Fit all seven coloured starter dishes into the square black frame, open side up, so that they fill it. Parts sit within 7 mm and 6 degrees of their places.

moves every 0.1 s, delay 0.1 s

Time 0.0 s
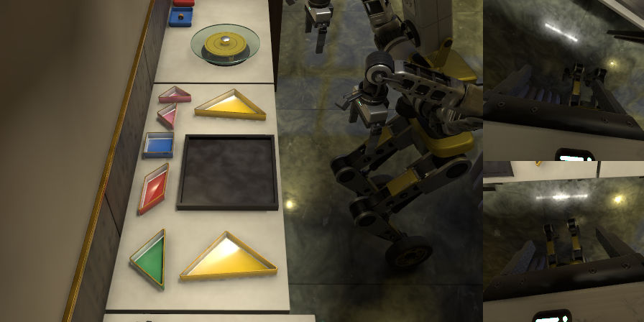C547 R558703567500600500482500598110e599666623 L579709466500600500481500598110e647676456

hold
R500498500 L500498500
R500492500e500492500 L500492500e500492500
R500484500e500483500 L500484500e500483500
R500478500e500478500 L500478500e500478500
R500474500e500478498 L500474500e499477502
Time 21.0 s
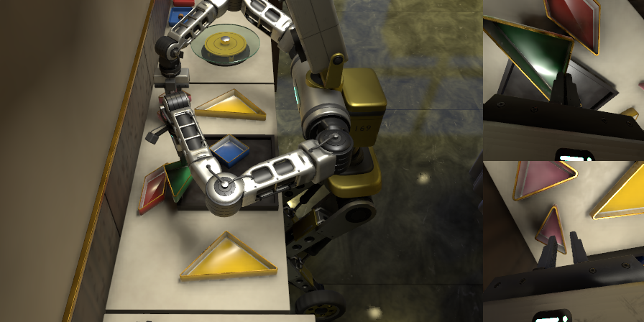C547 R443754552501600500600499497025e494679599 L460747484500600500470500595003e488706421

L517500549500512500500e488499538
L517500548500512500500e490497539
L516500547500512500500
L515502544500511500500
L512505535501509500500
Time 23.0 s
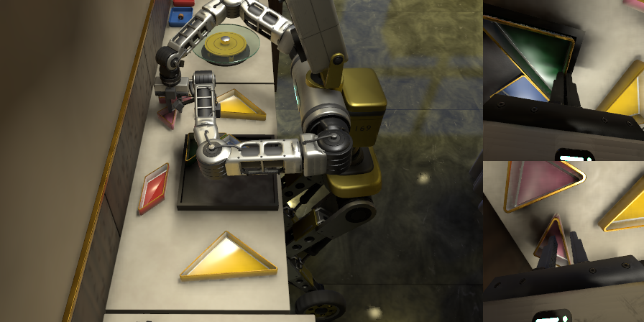C547 R443764553500600500600500496025e493686600 L473760520499600500500500600003e483712449

R500501500
hold
R500500500500500500476 L500501500501500500522
hold
hold
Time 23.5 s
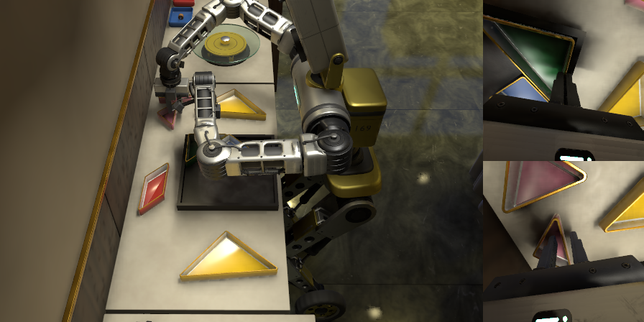C547 R443764553500600500600500496003e493686600 L473761520500600500500500600020e483713448

L500501500500500500500
R500499500 L500498500
R500494500 L499488499
R500487499 L497478495500498500500
R501481499 L490477480500493500500
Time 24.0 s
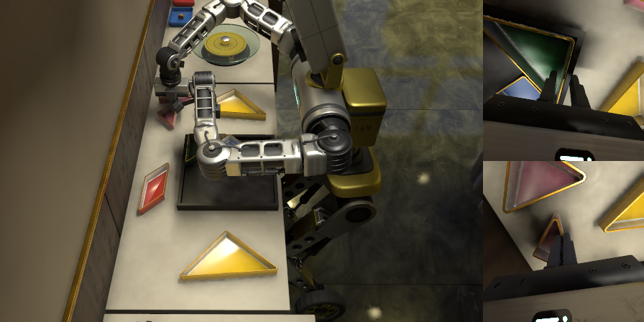C547 R443762553500600500600500496003e493685600 L473758519500600500500500600025e483711448

R502478499500498500500 L482482465500488500500
R503475498500497500500 L478490457500485500500e503492464
R506473496500496500500 L477496455500484500500
R513478493500490500500 L477498453500484500500
R520486489500484500500 L476500453500484500500
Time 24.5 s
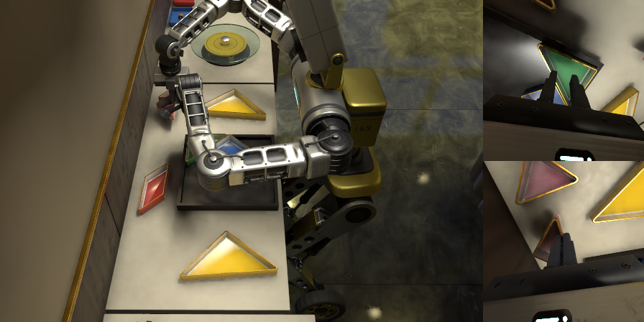C547 R445750552500600500600500502003e496680601 L462751499500600500475500597025e485708429

R524493487500482500500 L476500453500484500500
R524497487500482500500 L476500453499484500500
R524499487500482500500 L476500453499484500500
R524500487500482500500e503495501 L477501454500484500500
R524500487500482499500 L478502457500485500500
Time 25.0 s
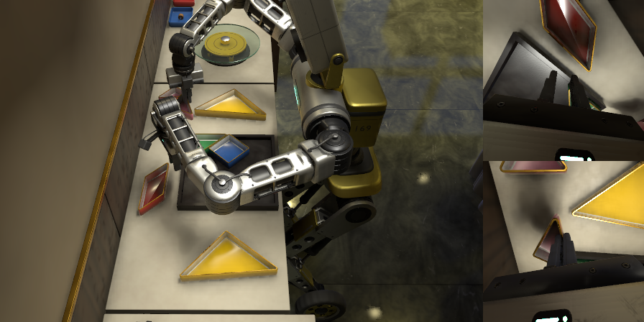C547 R458747545499600500593500536003e498678603 L449751473500600500447500585025e491708414

R524500486499482499500 L480504462500486500500
R524500487499482500500 L485507471499489500500
R524500487500482500500 L490509480499493500500
R523499487500482500500 L495507491
R523500487500482499500 L498503497
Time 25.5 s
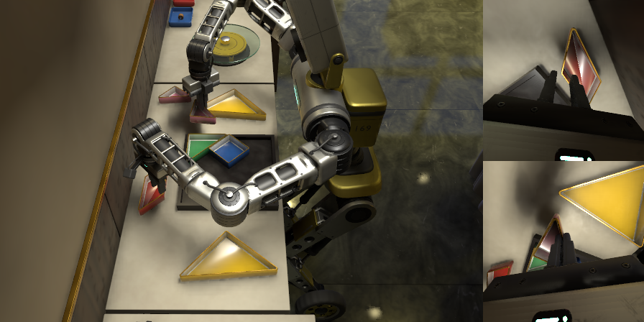C547 R471747537500600500576500565003e498677602 L440754457500600500431500573025e493710410

R524500487500482499500
R524500487500482500500e497495492
R524500487500482500500e497494492
R524499487500482500500e496495491
R524500487500482500500e495496490
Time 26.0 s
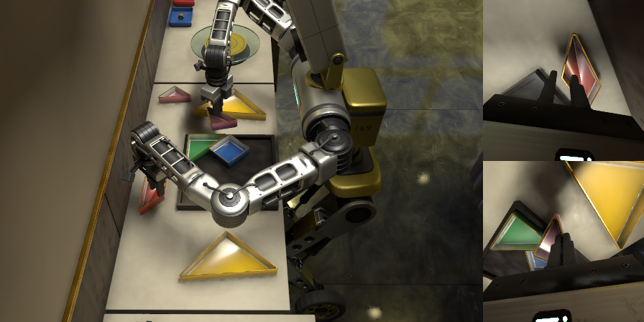C547 R484747530500600500549500587003e496675598 L440755457500600500431500573025e493710410

R524500487500482499500e494498489
R524500486499482499500e494497488
R523500487499482500500
R522501488500484500500
R520503489500486499500
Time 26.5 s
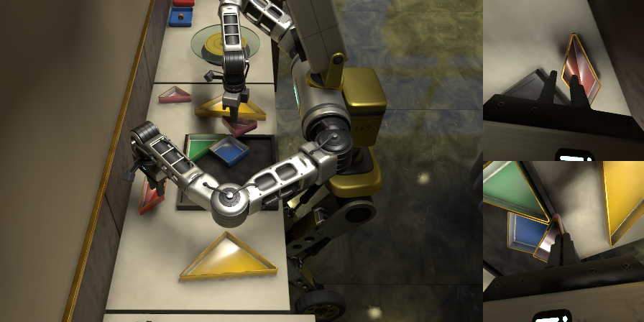C547 R497747523499600500517500599003e493673591 L440754457500600500431500573025e493709410

R515507491500488500500
R510510494500492500500
R505507497500496500500
hold
hold
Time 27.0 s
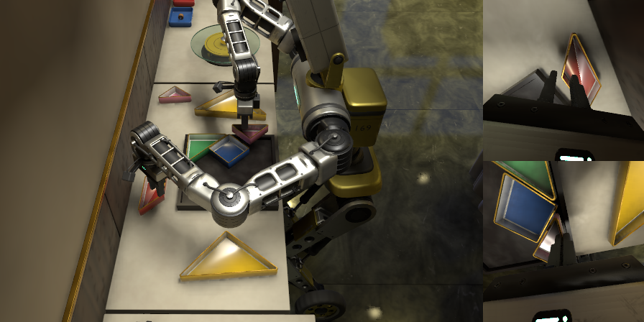C547 R503750519500600500501500600003e490674587 L440755457500600500431500573025e493709410

hold
R500503500 L501504500500499500500
R501507500 L501509501
R501511500 L501514501
R500514500 L501517501
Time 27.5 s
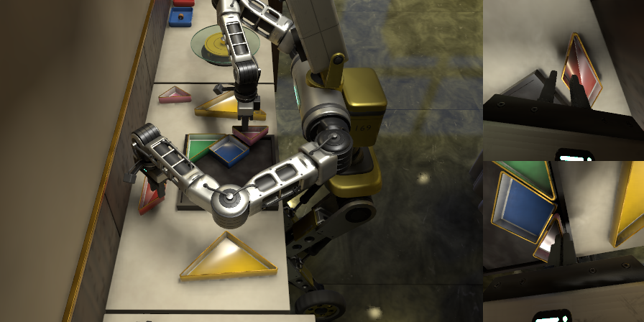C547 R503753519500600500501500600003e489675586 L440758457500600500431500572025e494711410

R500516500 L500517500e501504499
R500517500e496506496 L499515499
R500513500e497504496 L500510500
R500508500e498503498 L500506500
L500503500
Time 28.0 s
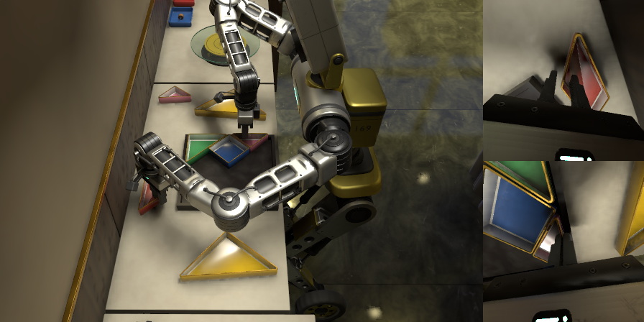C547 R503761519500600500501500600003e487678584 L440765457500600500431500572025e494713409

hold
hold
R500501500500500500522 L500500500500500500476
hold
hold
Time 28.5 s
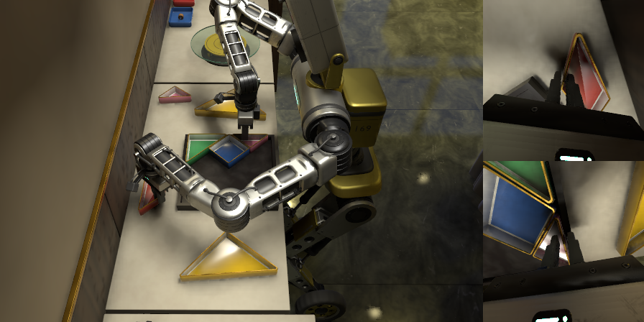C547 R503761519500600500501500600025e487679584 L440765457500600500431500572003e494714409

L500500500
R500498500 L500499500
R499488501 L500492500
R495477505500502500500 L500483500500500500500
R484477517500506500500 L502471501
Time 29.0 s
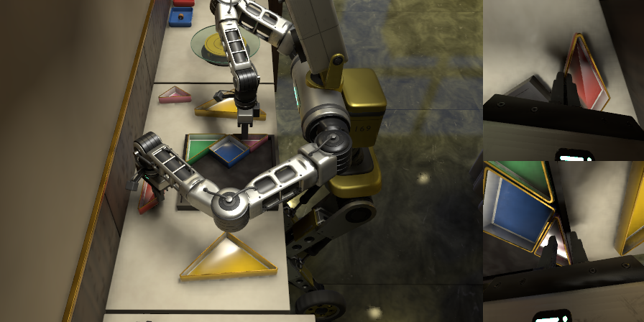C547 R502756520500600500502500600025e489676587 L440762457500600500431500572003e494712409

R473483529500510500500 L507465503
R466490536500512499500 L520470508
R463496538500512500500e524508538 L533479512
R463499539501512500500 L541488514500499500500
R462500539501513500500 L543495515e507498490
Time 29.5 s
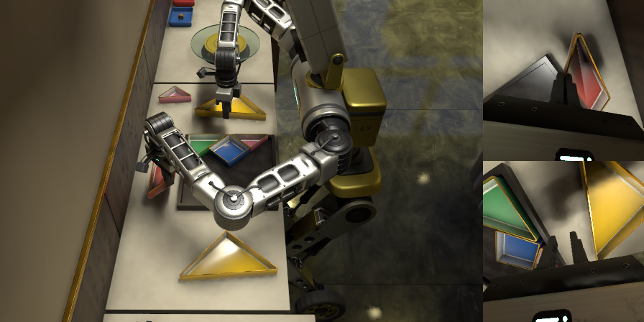C547 R485751539500600500523500597025e502680607 L453748462499600500431500572003e496708405

R462500539500513500500 L540501514
R463500539500513501500 L534504512
R463501539501513501500 L526507509
R462500539501513500500 L517509507
R462500539501513500500 L508507504
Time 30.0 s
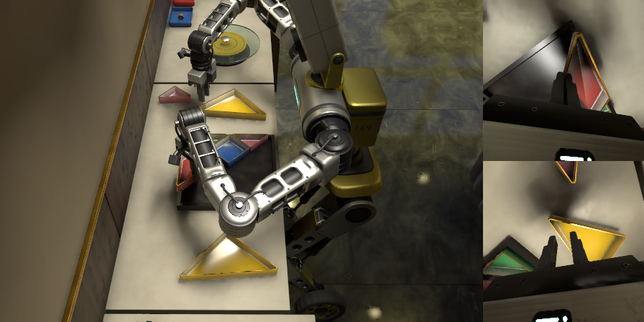C547 R464751561500600500547500589025e509686616 L470751467500600499430500572003e498709402

R463501539501513500500e502502502
R465502536500512501500e499500499
R468503531500510501500 L500499500
R476507524501508501500
R484510516501506500500
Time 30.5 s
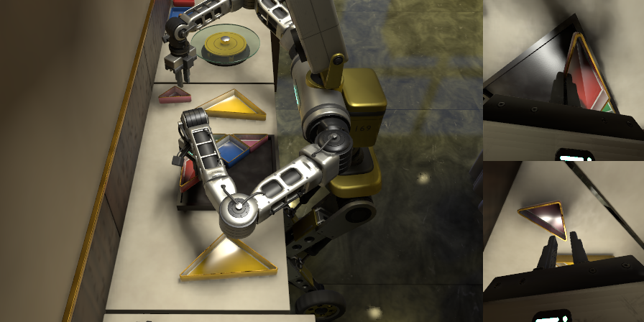C547 R447753579500600500564500577025e508687616 L470752468500600500430500572003e498710403

R492506508
hold
R500500500500500501500
hold
R500501500 L500500500
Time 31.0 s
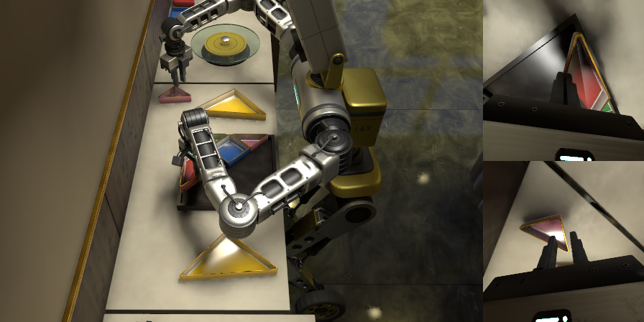C547 R445755581500600500566500575025e507688616 L470752468500600500430500572003e498710402

R500504499 L500503500501499500500
R500508500500499500500 L501506500
R500514500 L501511500
R500518500 L500514500
R500517500 L500516500
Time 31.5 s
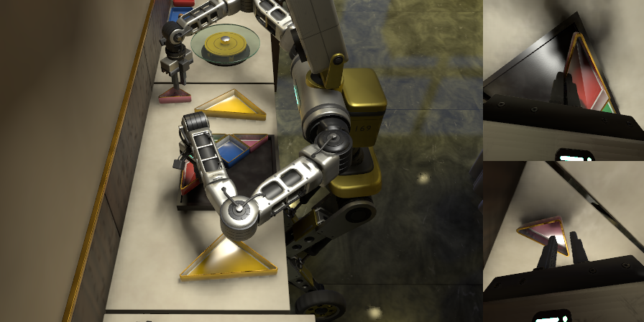C547 R445760581500600500565500576025e506690616 L470756468500600500430500571003e499712402

R500515500 L500516500
R500510500 L500512500
R500506500 L500507500
L500503500
R500501500 L500501500
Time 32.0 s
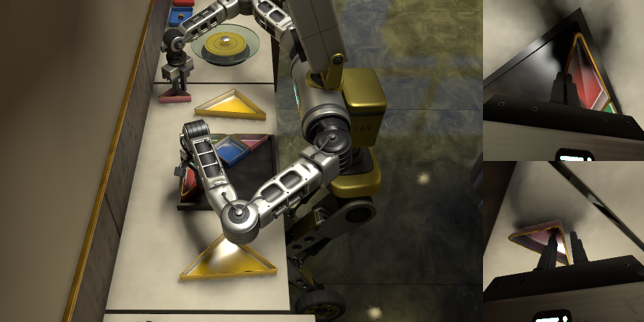C547 R445765581500600500565500576025e506692615 L470762468500600501430499571003e499715402

hold
R500500500500500500476 L500501500499500500522
hold
hold
hold
R500495500 L500494500
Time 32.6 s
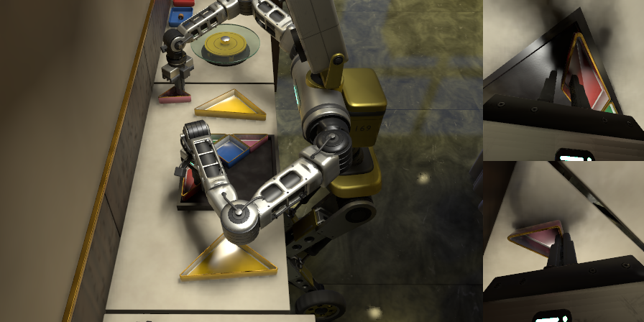C547 R445765581500600500565500576003e506692616 L470762468499600500430500571025e499715402

R500485500 L500483500
R501473497500501500500 L503476491500503500500
R504464491500504500500 L508477476500507500500e515484480
R507465481500509500500 L511483463500510500500e525489472
R512476470500514500500 L513490456500512499500e533495468
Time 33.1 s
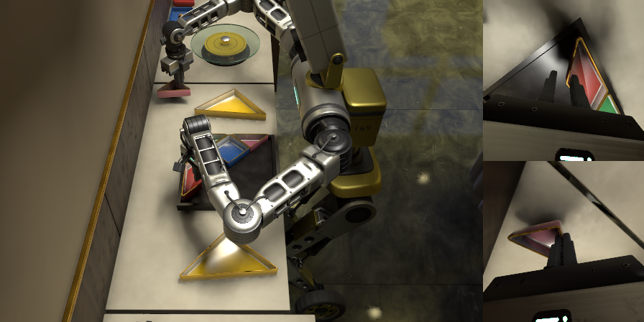C547 R446753579500600500569500573003e507687615 L472753461499600500435500576025e505710395

R515488463500518500500 L514497453500513499500e539496467
R516496461500519500500e492489489 L514499452500513500500
R516499460500519500500e490488487 L515499453500513500500
R516500460499519500500e489489485 L515500453500514500500
R516500461499519500500 L514501453500514500500
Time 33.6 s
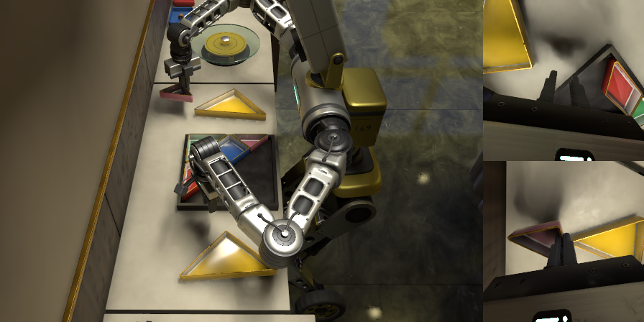C547 R454748558500600501589500546003e502681609 L480751435500600500455499589025e528707379

R515499461500519500500 L514500452499513500500
R515500461500519500500 L514500452499513499500
R516500461499519500500 L514500453500514499500
R516500461499519500500e488488475 L514501455500513500500
R516500461500519500500 L513503459499512500500
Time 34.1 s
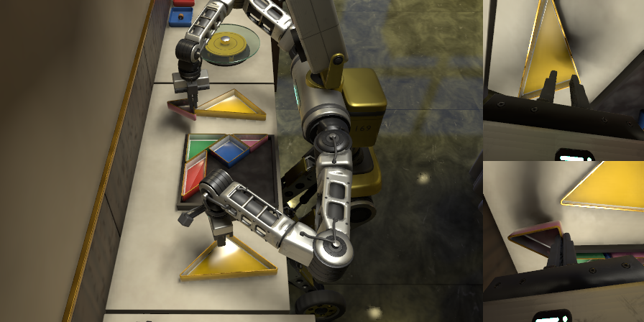C547 R462748536500600500599500512003e495676597 L488751409500600501479499598025e552704373

R516500461500519500500 L510506466499510500500
R515499461499519500500 L506509476500507500500
R516499461499519500500 L504508486500504500500
R516500461500519500500 L502504494
R515500461500519501500e494489463
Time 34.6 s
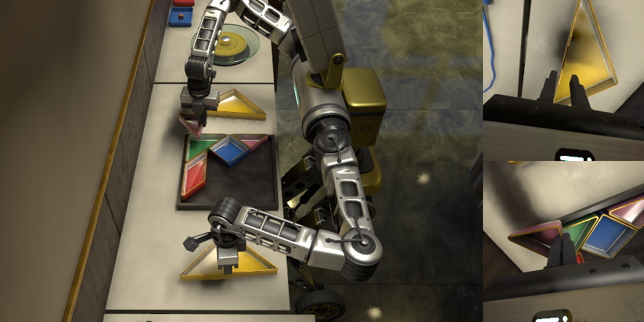C547 R471748515501600500597500477003e489671579 L492755395500600500493500600025e560703373

R515499461500519501500e497489462
R516499461500518500500e498492462
R516500461499518500500e500494462
R515500463499518500500
R514502466500517500500
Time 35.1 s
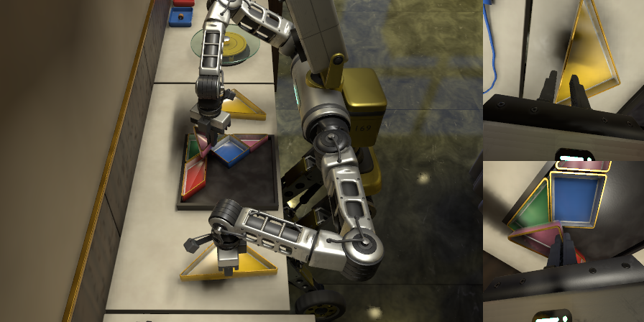C547 R480748493500600500583500445003e488667558 L492755395500600500492500600025e560703373

R511505471500514500500
R508509478500511500500
R505508487500507500500
R502504495
hold
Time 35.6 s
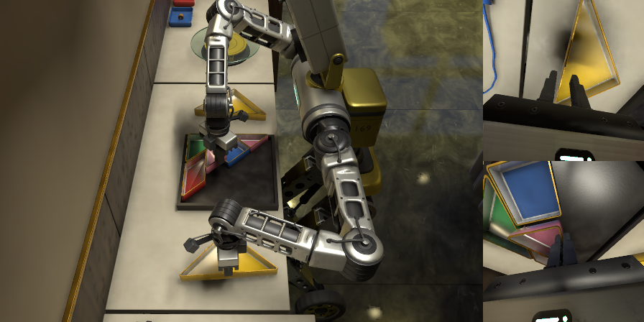C547 R484752481500600500570500429003e488667547 L492755395500600500492500600025e560703373

hold
hold
hold
R501503500 L501504501
R501507499 L501508501
R501512499 L501512500
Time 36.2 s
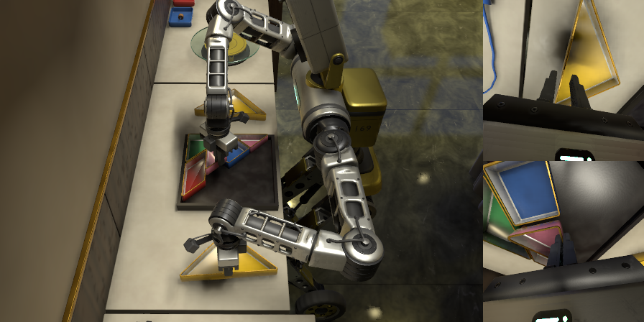C547 R484753481500600500570500429003e488668546 L492756395500600500493500600025e560703373

R500515500 L500515500
R500517500 L500515500
R500516500 L500513500
R500513500 L500509500
R500508500 L500506500
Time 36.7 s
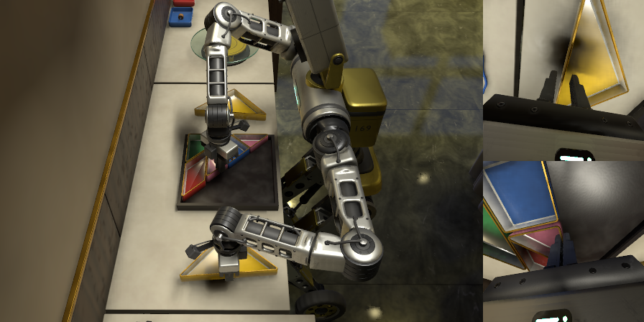C547 R484761481500600500570500429003e486672544 L492763395500600500492500600025e560703373

hold
R500501500
R500501500499500500500
R500501500499500500522 L500500500500500500476
hold
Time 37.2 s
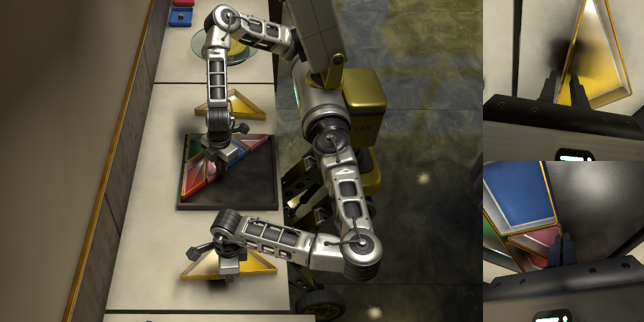C547 R484762481500600500570500429003e486672544 L492764395500600500492500600025e560703373

hold
hold
R500493501 L500495500
R500481501 L500486500
R501475511500504500500 L499475503
